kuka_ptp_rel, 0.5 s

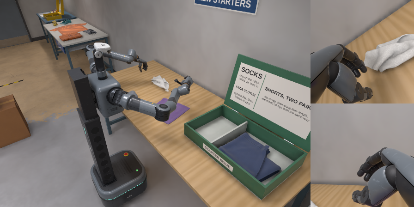R joints 51 71 -59 105 58 -1 76, 680 -114 208, 20 85 -49, 93 0 38, 32, tips 17 23 124, 26 71 125, 6 71 125, -15 71 121. L joints 115 105 -124 126 65 -50 64, 555 368 164, 0 1 -100, -98 -20 0, 34, tips 17 -22 124, 26 -72 124, 6 -72 125, -15 -72 121. Torso joints 570. Base. Camera -311 -1376 1076, 40 72 -56, 85 -52 -6

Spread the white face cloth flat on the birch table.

R: PTP_REL {A1 20.53, A2 -15.61, A3 -15.59, A4 -6.71, A5 3.64, A6 -23.42, A7 -2.41}
R: GRIP(31.9)
L: PTP_REL {A1 0.09, A2 0.03, A3 0.05, A4 0.03, A5 0.10, A6 -0.12, A7 -0.06}
L: GRIP(33.9)
